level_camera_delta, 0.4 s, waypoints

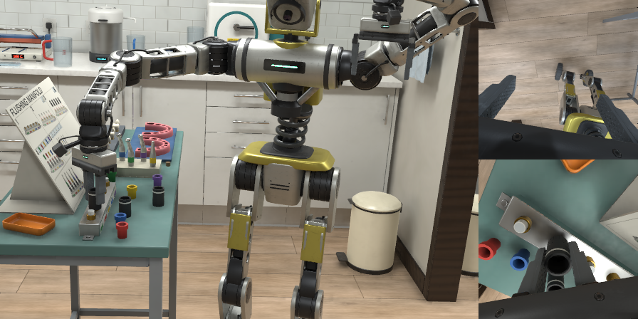R -321 561 1407, 0 100 0, -77 0 63, 29. L 341 236 1457, 0 100 0, -96 0 27, 110. Base. Camera 626, 1 30 95, 100 -5 0

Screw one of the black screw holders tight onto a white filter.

R499501499500609500471 L500500499 B500500500
